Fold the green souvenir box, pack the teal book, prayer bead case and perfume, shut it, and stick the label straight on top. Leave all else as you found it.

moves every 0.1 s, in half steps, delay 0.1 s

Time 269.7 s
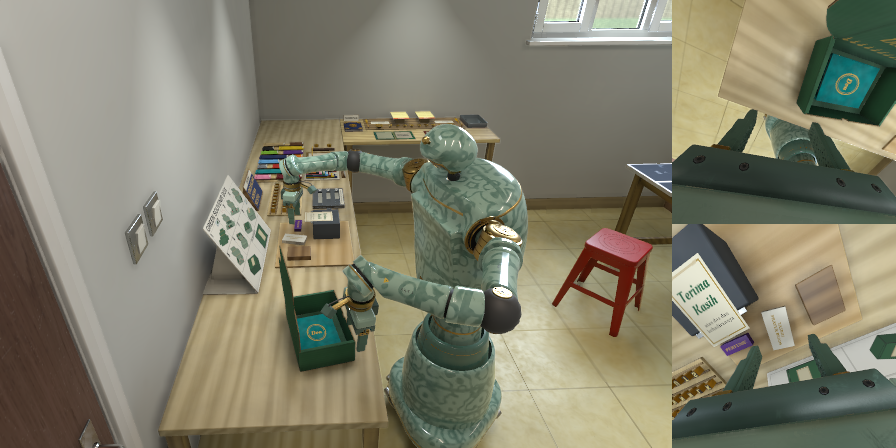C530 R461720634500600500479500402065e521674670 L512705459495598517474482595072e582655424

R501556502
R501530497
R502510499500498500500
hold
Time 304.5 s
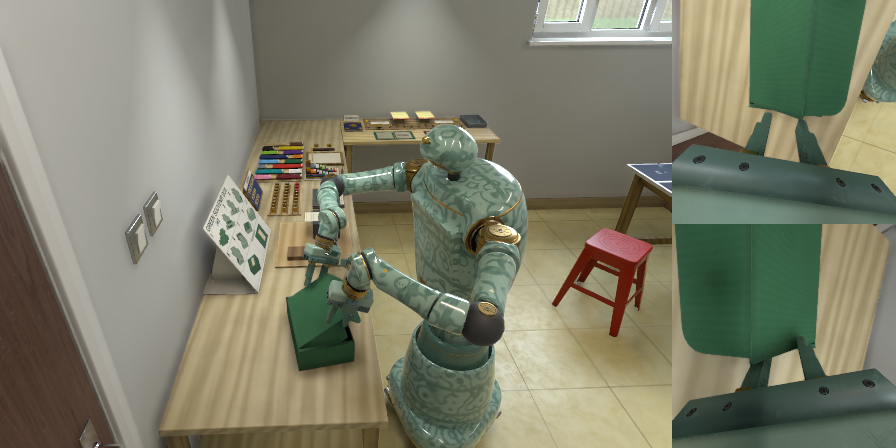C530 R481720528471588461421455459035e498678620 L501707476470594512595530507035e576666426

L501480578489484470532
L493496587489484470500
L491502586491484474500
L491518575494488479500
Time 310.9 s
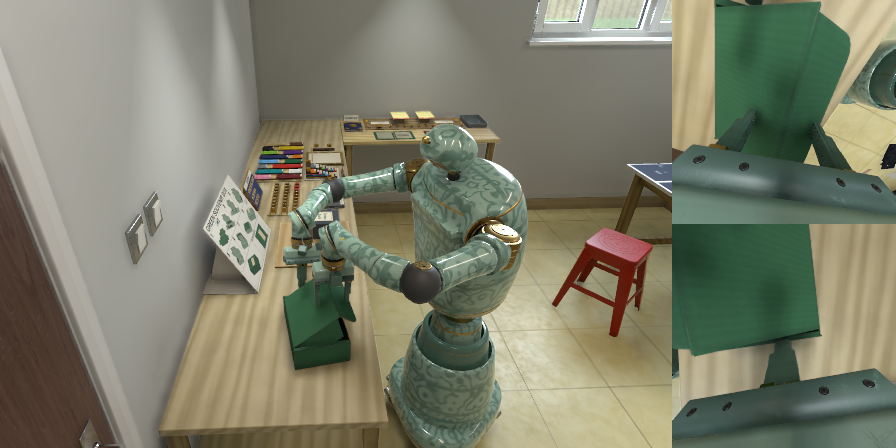C530 R473725532498594466406487469000e498680617 L497714502497600500597503522075e547656449

R502520495497478503500
R501520497
R502518499500500500500
R502514499
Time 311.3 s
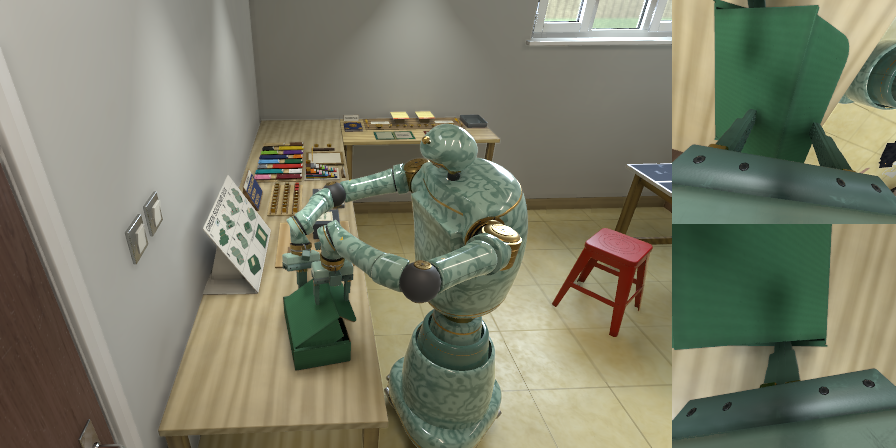C530 R473729531501593464411485458000e499684616 L497713502497600500598502522075e547656449

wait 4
L499500498
hold
L499500496
hold
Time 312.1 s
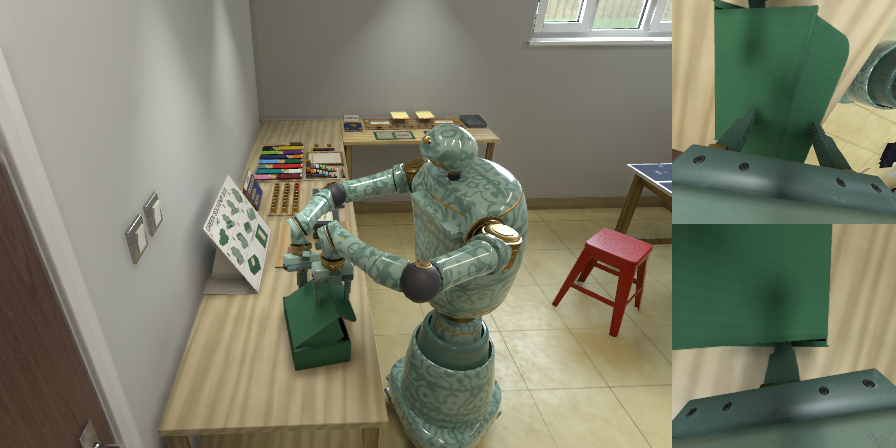C530 R473729531501593463411484458000e499685616 L497713502497600500597503522075e547656449

hold
hold
L498502501497500510500
L494506500496500518492
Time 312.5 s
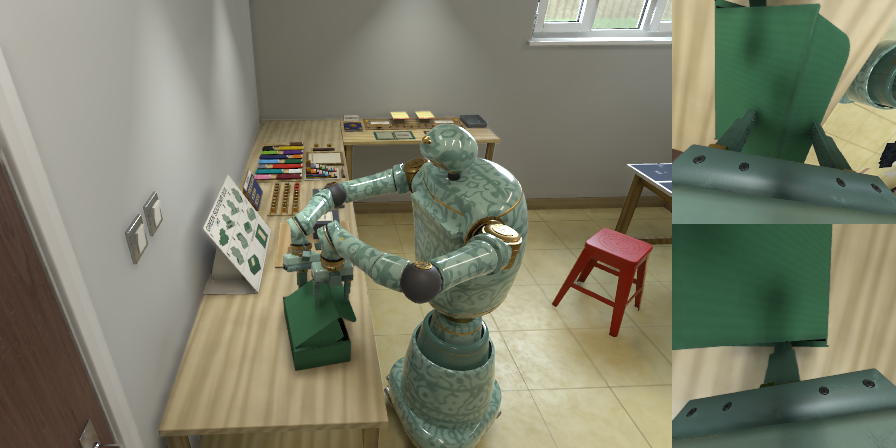C530 R473729531501593463411484458000e499685616 L497713502497600500597503522075e547656449

L493508498494500525500
L490508497493500528485
L490508497494500530500
L491506499494500530492
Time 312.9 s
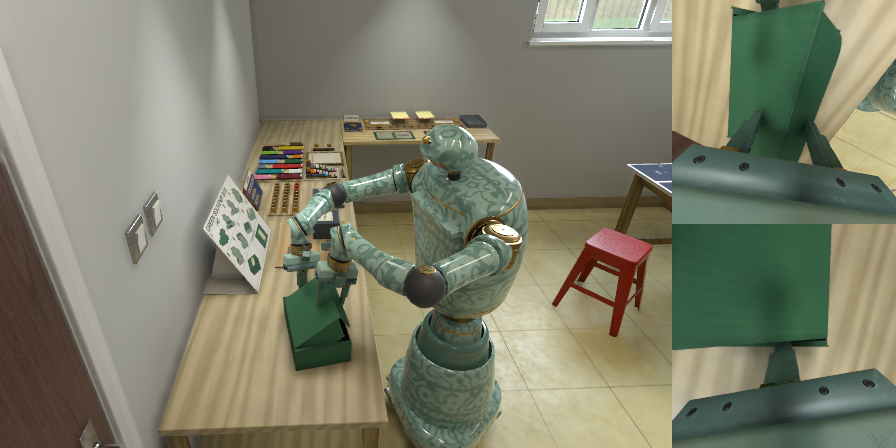C530 R473729531501593463411484458000e499685616 L496715502478597496595522522060e549657446

L491504499495500527493
L491504499496500525495
L491504499495500521500
L493504498495500517495
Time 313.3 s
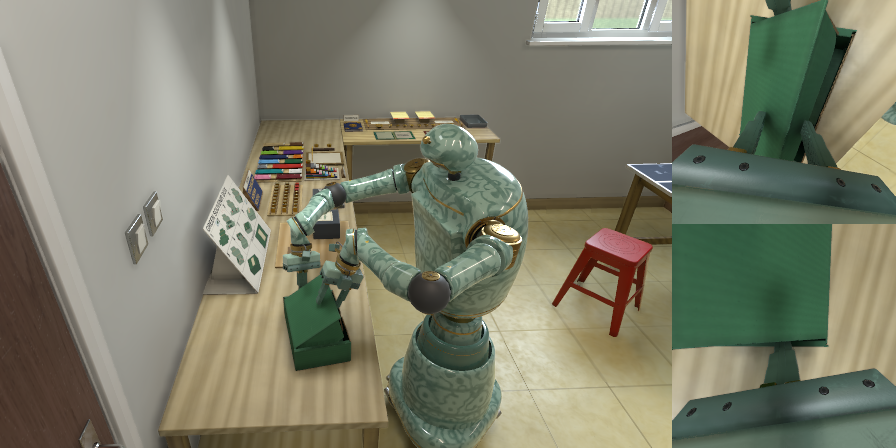C530 R473729531501593463411484458000e499685616 L494716501460591492589541520048e551659444

L496504499498500511500
L497504499498500507500
L498504501499500504500
hold
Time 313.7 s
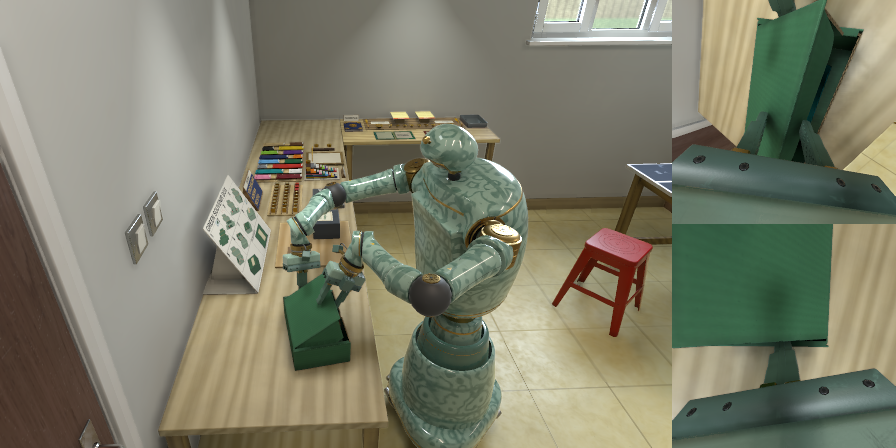C530 R473729531501593463411484458000e499685616 L494716501453588490586548519046e552661443

hold
hold
L500508500498500505500
L504516501497500510500
L506522500497500514500
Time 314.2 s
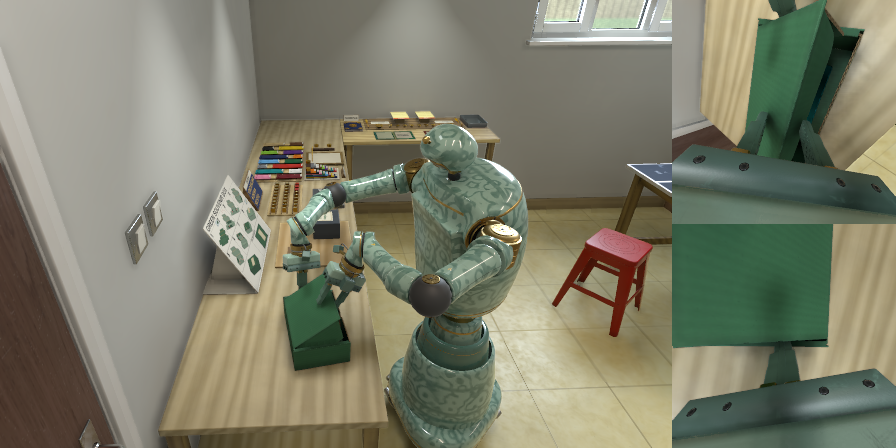C530 R473729531501593463411484458000e499685616 L494717501451587490585550519046e552661443

L507522502497498514500
L507520502
L505518502500500500500
L504514501504500488500
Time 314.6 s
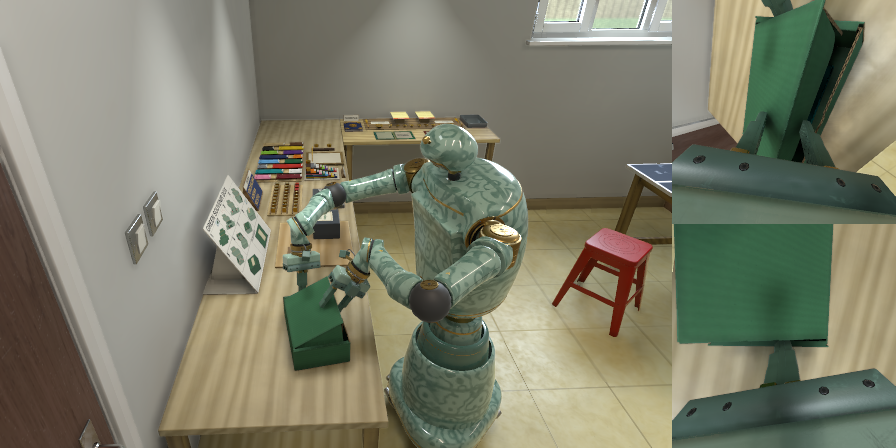C530 R473729531501593463411484458000e499685616 L495721502444582488580557518047e552665442

L503510501506500481500
L501504502503500486500
hold
hold
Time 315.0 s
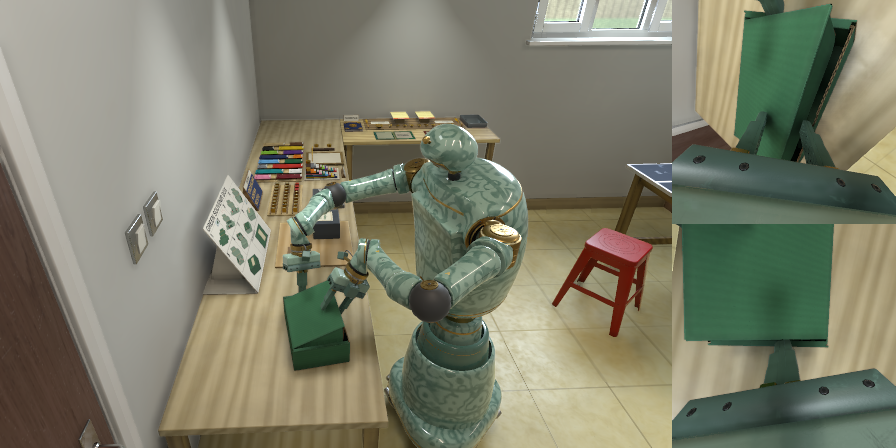C530 R473729531501593463411484458000e499685616 L496722502451586489584550519047e552665443

L500502500501502496500
L503506501503502486500
L507508502506500475513
L511510502507500468500
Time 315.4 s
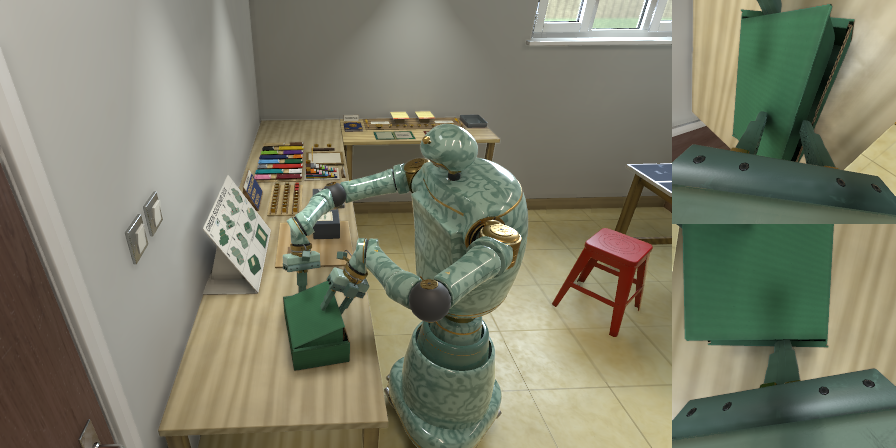C530 R473729531501593463411484458000e499685616 L497723502454588490586547519047e552664443

L516510503509500465509
L516510503507500468500
L514510503505500473500
L512512504505500477500
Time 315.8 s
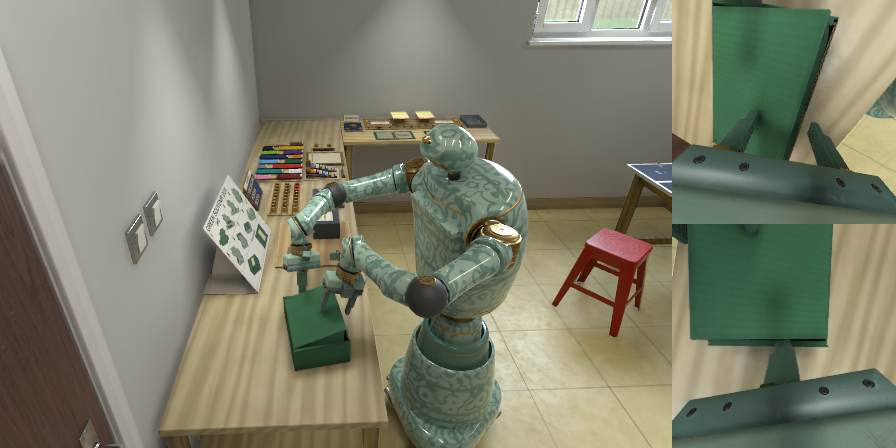C530 R473729531501593463411484458000e499685616 L499725502476597495595525521070e550663444

L510514503503500486500
L504514501502500493500
L503512501
L502512499
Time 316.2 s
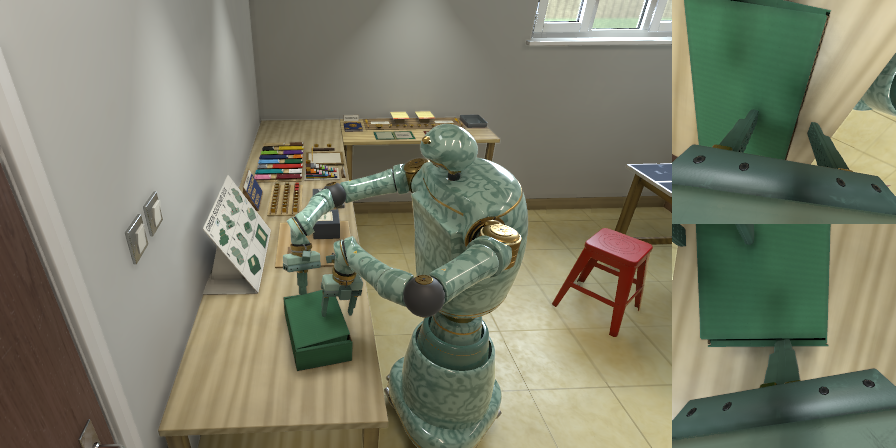C530 R473729531501593463411484458000e499685616 L501727503486599498597514522070e549664446

L502512499
L502514499
L500514500
L500512500
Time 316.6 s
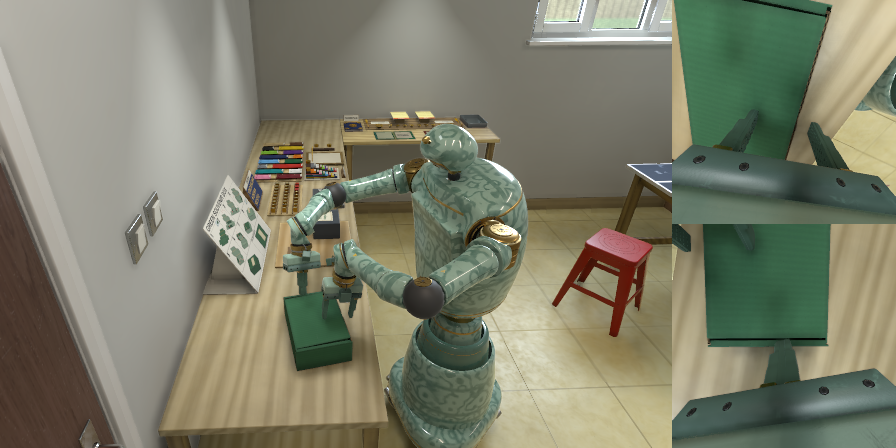C530 R473729531501593463411484458000e499685616 L501729503487599498597514522070e549665446

L500512500
hold
hold
hold
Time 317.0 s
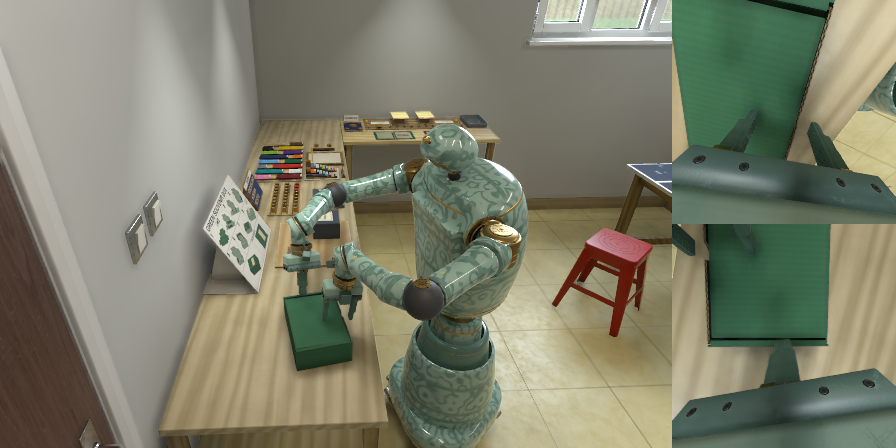C530 R473729531501593463411484458000e499685616 L501731503486599498597514522070e549666446

R499486509 L502496499
R500462519 L502484499
R505438537 L503466501
R512432557 L505454502
R518450581 L507452502
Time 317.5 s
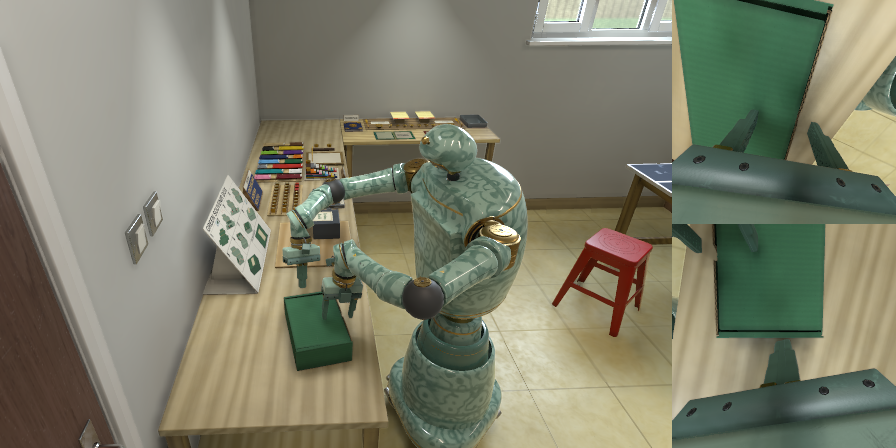C530 R473723535501593464411484458000e499681620 L501728503487599498597513522069e549664446

R523470594 L507454502499500498473
R527482599 L507454502
R528484601499500498500 L507454502500500500500
R528484601 L507464502
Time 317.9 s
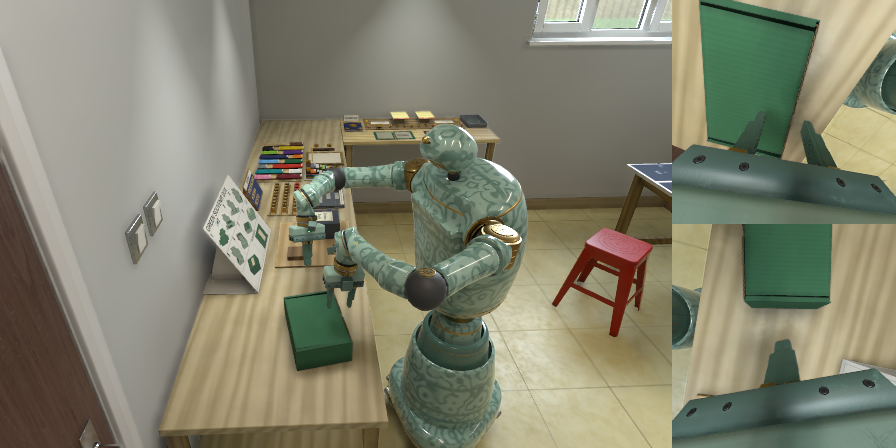C530 R478715553500593464411484458000e502677639 L503718503487599498597513522042e550657445

R528484601501500497500 L505476502
R528484601501500497500 L503488501
R528484601
R528482601
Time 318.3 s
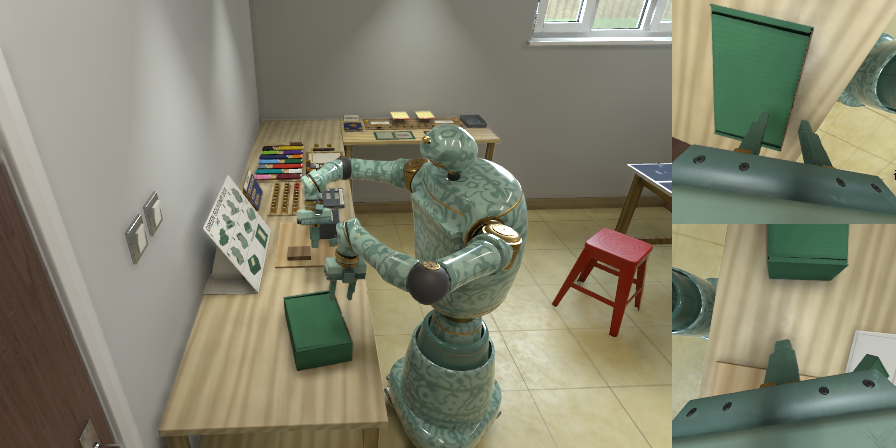C530 R483711574500593464410484458000e511674658 L504712504487599498597513522042e551654445

R528484602499500498500
R528484602
R527484599
R522486579
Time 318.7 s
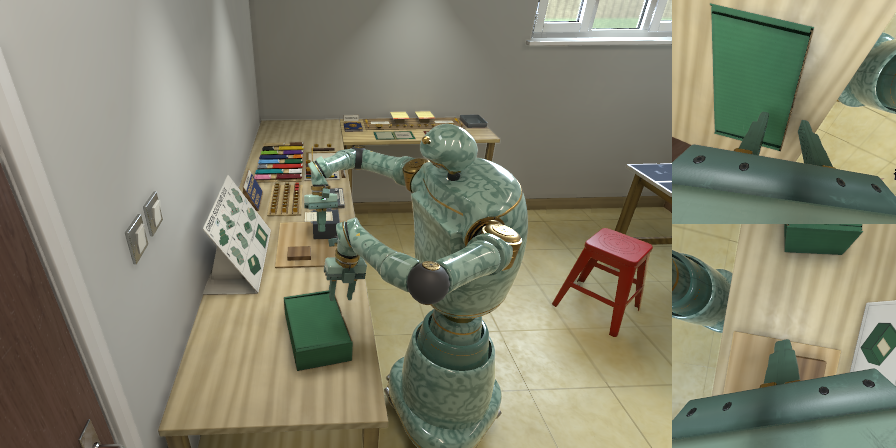C530 R489708596500593463410484459000e526670675 L504712504487599498597513522042e550654445

R515490554
R508496527
R503500509
hold
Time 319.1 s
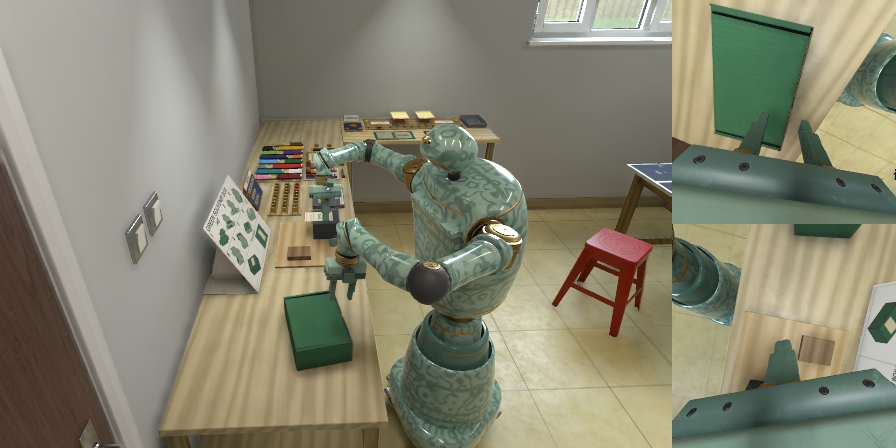C530 R492706608500593464410484458000e536667682 L504712504487599498597513522042e550654445

hold
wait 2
B500499496
B501497485
R501498502 B502494469
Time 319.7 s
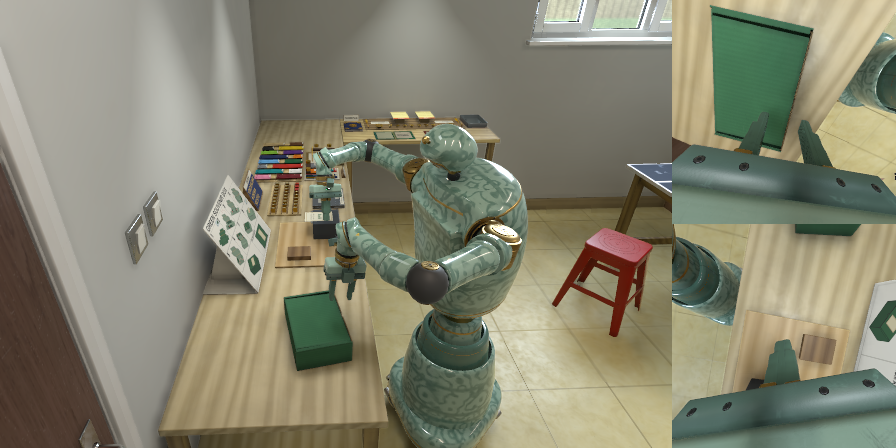C530 R493706609500593464410485459000e537667682 L503712505487599498597513521042e550654445

B502491453
B502488441
B502486433
B502485430
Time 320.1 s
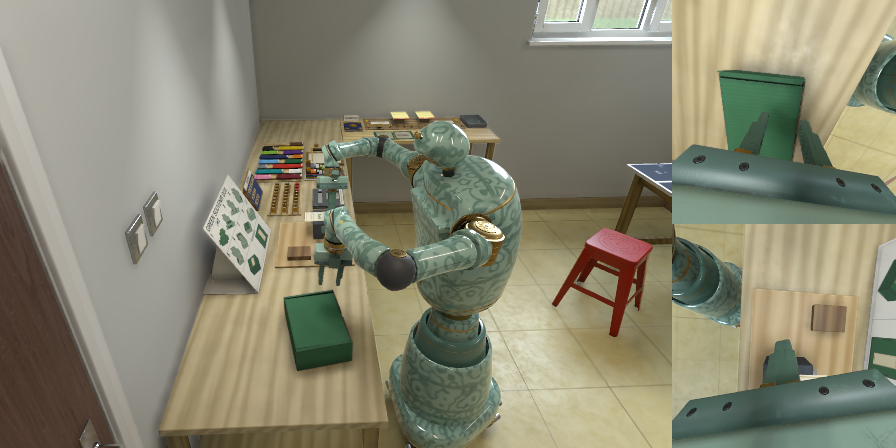C530 R499706630495593465405485473000e551667694 L494712525487599500599513506042e534654458

B502486432
B502488438
B502490448
B502492462
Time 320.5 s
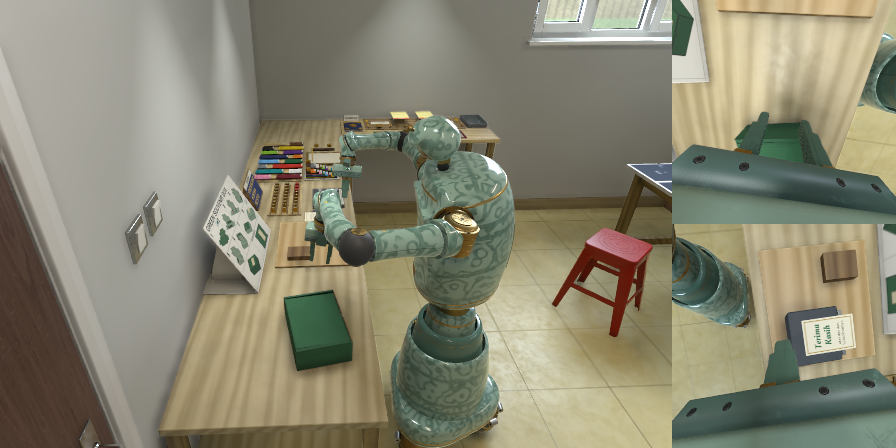C530 R512706656488593466402484492000e576667709 L487712554487599502598513487042e513654481

B501495478
hold
hold
hold
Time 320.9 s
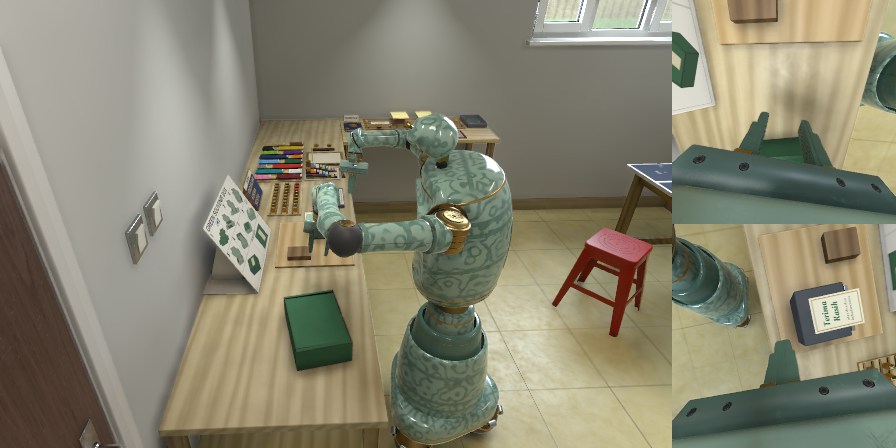C530 R517706663486593467401484497000e587667714 L486712563487599503597513482042e506654491

hold
hold
hold
hold
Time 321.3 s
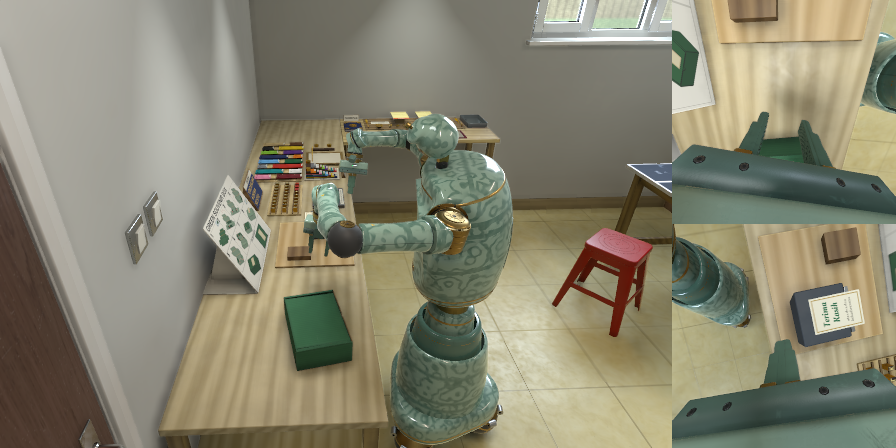C530 R517706663486593467401484497000e586667714 L486712563487599503597513482042e506654490

L495498510506506504500
L487496522510512509500
L479494531515518514500
L476494539521522518500
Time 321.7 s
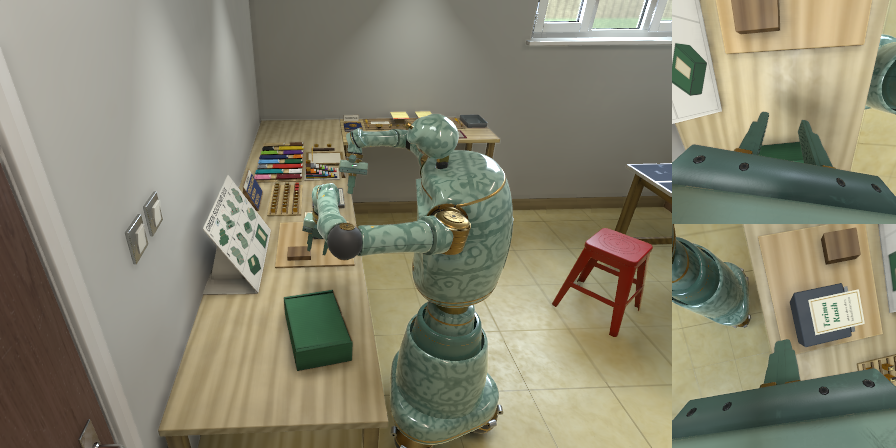C530 R517706663486593467401484497000e586667714 L484712566483598508596518477042e506655490

L473492544524524519500
L471492544522524520500
L471492544522524520500
L474494546524524519500
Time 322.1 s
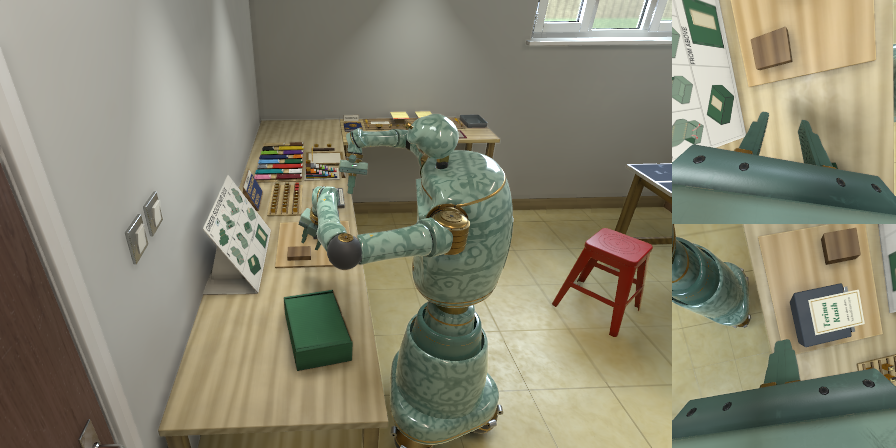C530 R517706663486593467401484497000e586667714 L478711575474593527587535465042e506662489

L478494546524524519500
L481496547522524520500
L481496549522524520500
L484496550524524519500
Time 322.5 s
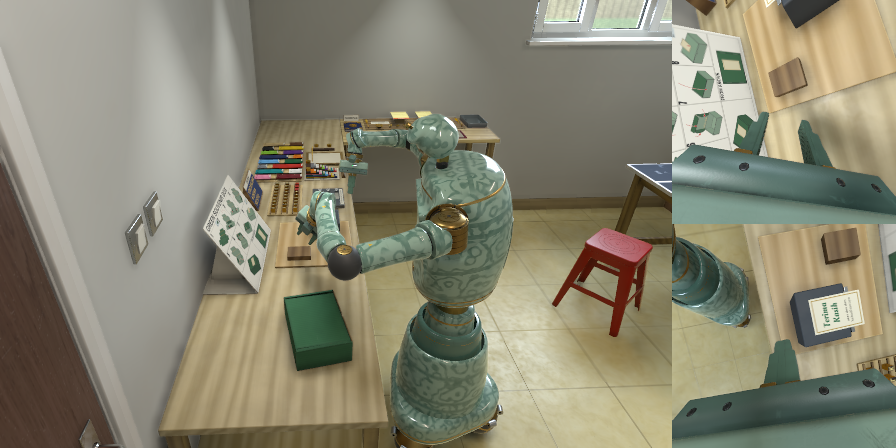C530 R517706663486593467401484497000e586667714 L473710585468583547573553457042e506671489

L488498551525524521500
L493500551525524521500
L497502552524524519500
L499502551522524520500
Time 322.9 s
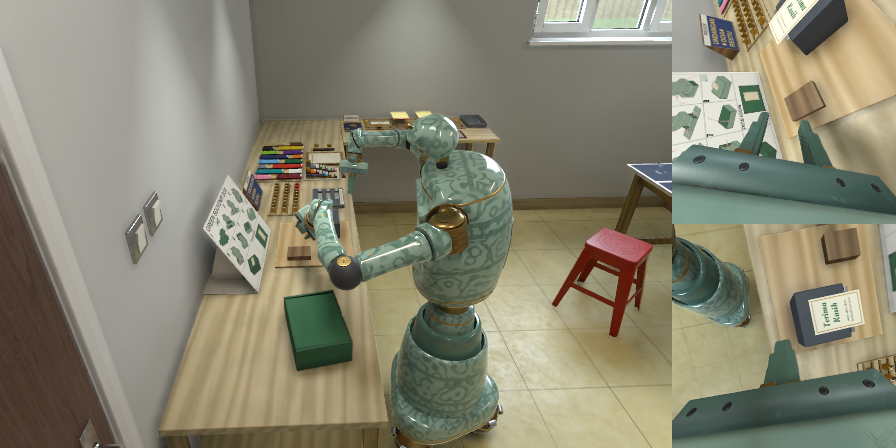C530 R517706663486593467401484497000e586667714 L471709596467568565557569456042e507680490

L502502552522524520500
L502502554524524519500
L504504554524524519500
L506504553522524520500
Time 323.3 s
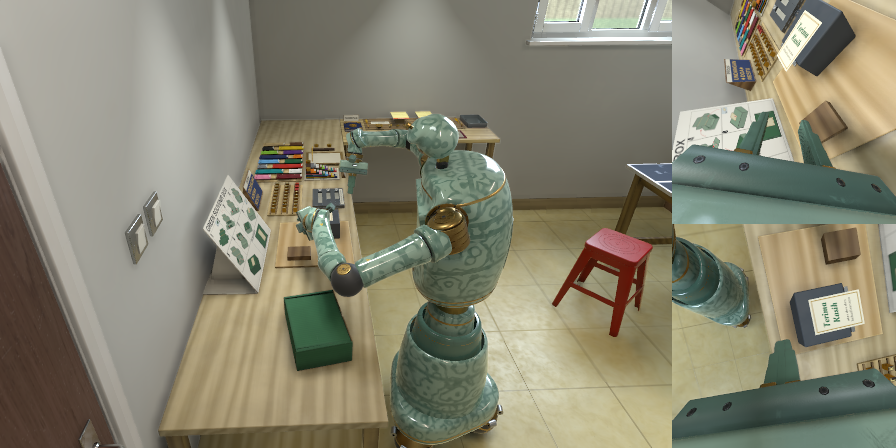C530 R517706663486593467401484497000e586667714 L471710607472552581538583460042e508688494

L506504553522524520500
L508506552523526517500
L506510551523526517500
L502514548522524520500
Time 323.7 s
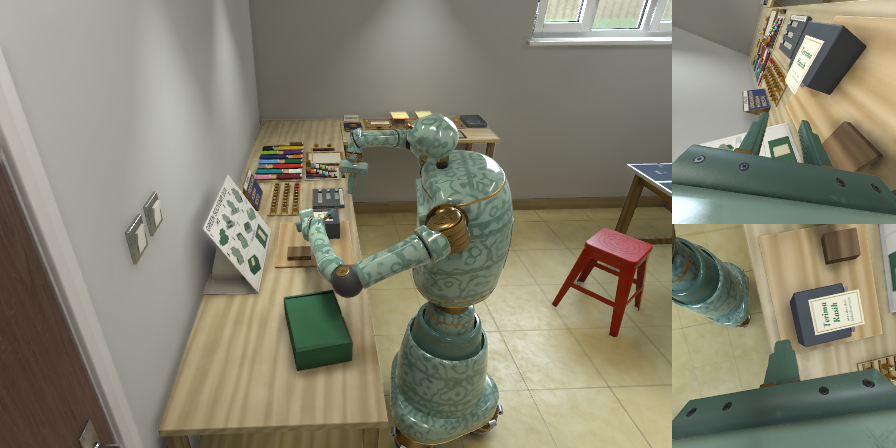C530 R517706663486593467401484497000e586667714 L472711619482535592520593469042e509694500

L502522546522524520500
L502528542522522520500
L503526531515514514500
L503518520506506506500
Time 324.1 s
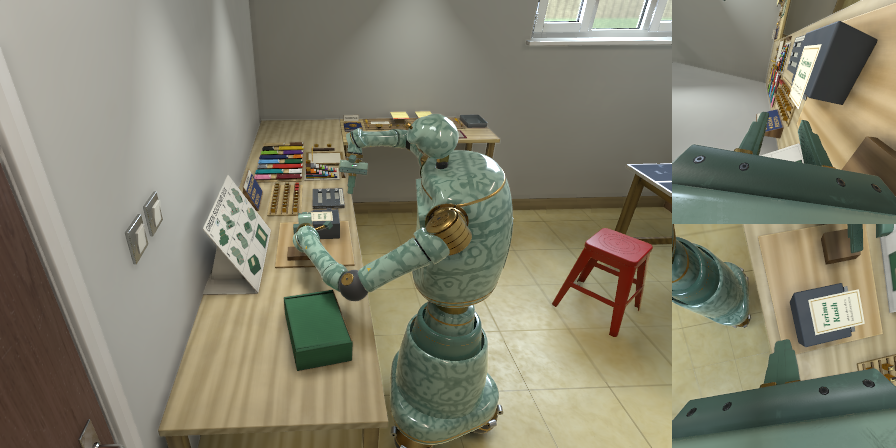C530 R516706663486593467401485497000e586667714 L471716628494518598503598482042e514708512

L503508509
hold
hold
hold
L499512520
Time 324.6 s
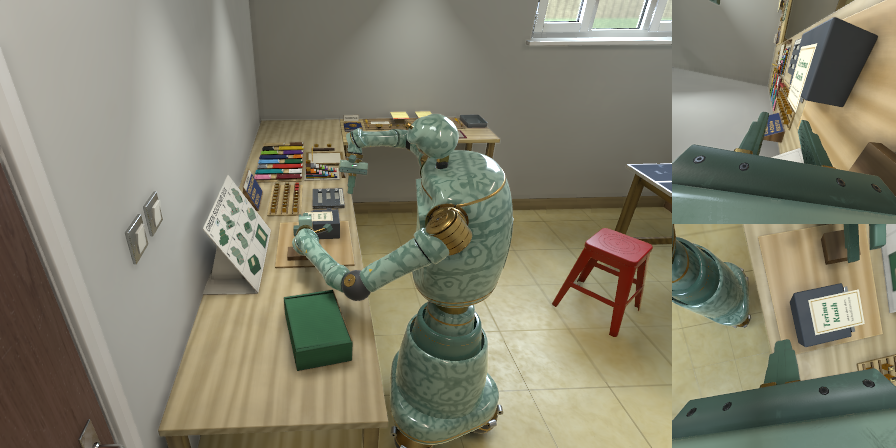C530 R517706663486593467401484497000e586667714 L472717630495517598501599483042e516711517

L499524539
L500524547
L500516542500500500500
L502508540
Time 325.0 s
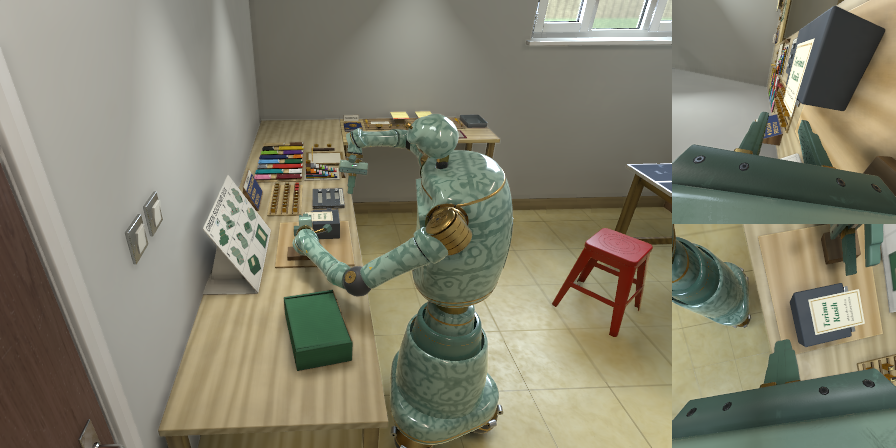C530 R517706663486593467401485497000e586667714 L471721637496517598501599483042e518712524

L501504538
L500500530
L500500519
hold
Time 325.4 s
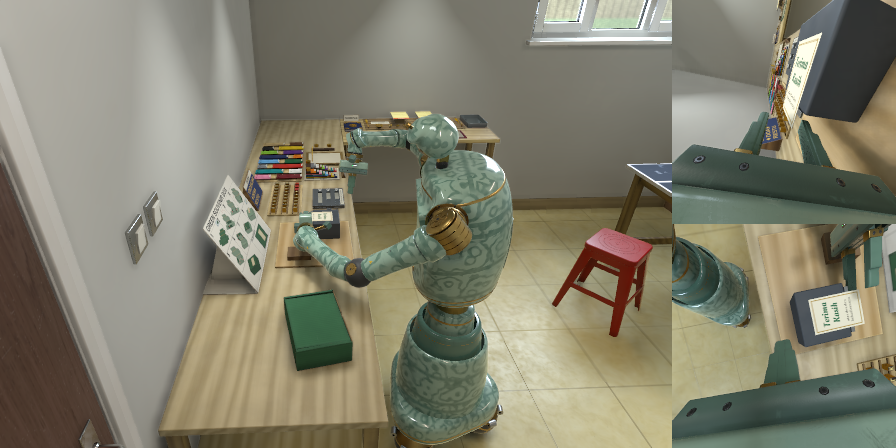C530 R517706663486593467401484497000e586667714 L471723645496517598501599483042e519711533

hold
L500498500
hold
hold
L502500499500500500460
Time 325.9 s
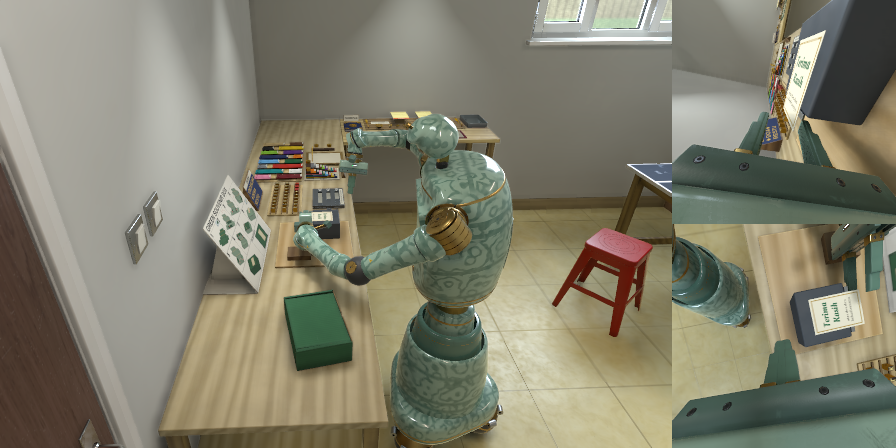C530 R517706663486593467401484497000e586667714 L471722646495517598501599483042e519711535

L502500499500500500460
L502500499500500500461
hold
L503496501
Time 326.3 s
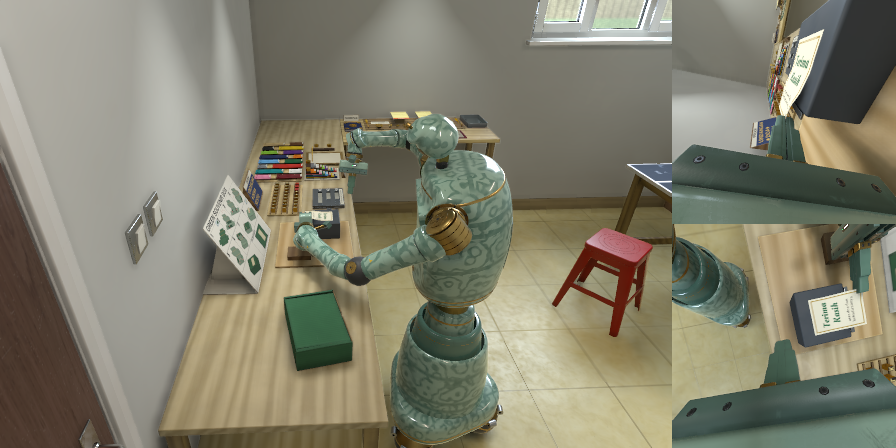C530 R516706663486593467401485497000e586667714 L471723645496517598501599483000e519711535

L501490502504500505500
L498480501507500508500
L499470498511502513500
L501462496514502516500
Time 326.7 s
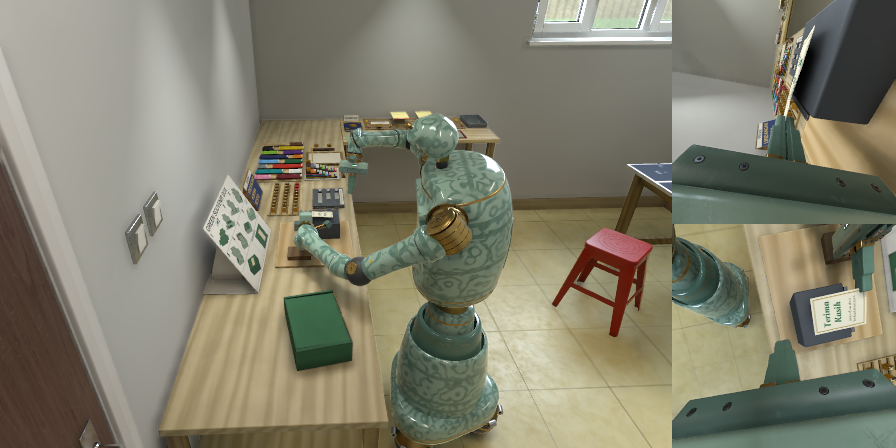C530 R517706663486593467401484497000e586667714 L471720646495514599497599486000e519712535

L501454496516502515500
L501450491515500514500
L500454487510500511500e496502484
L499460485508500510500e493498481
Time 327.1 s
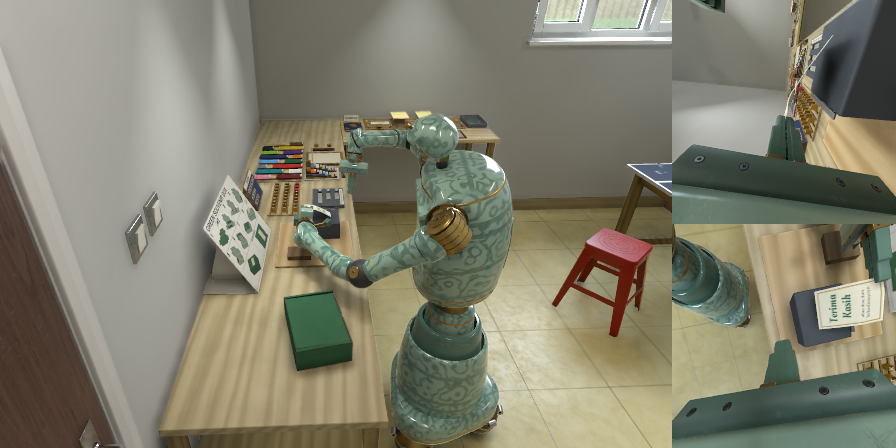C530 R517706663486593467401484497000e586667714 L471711644495503600486599497000e521714535

L501476491
hold
L502498499
hold
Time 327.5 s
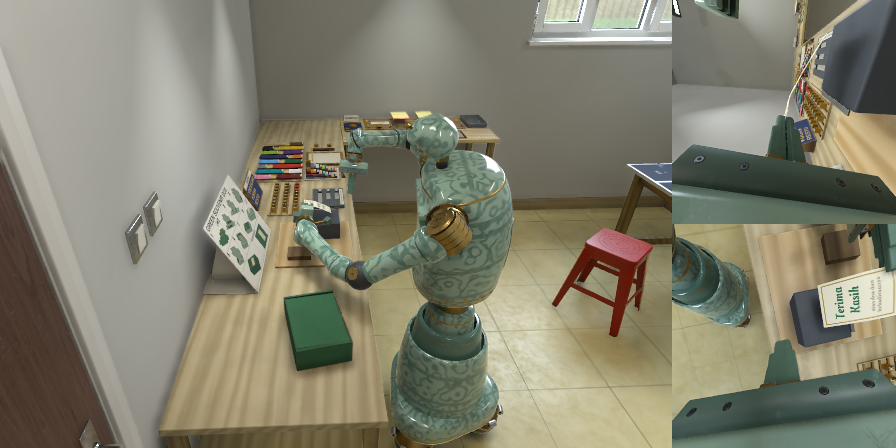C530 R517706663486593467401484497000e586667714 L471707643496500600483598499000e520713532

B500501501
B500507509
B500519524
B500532542
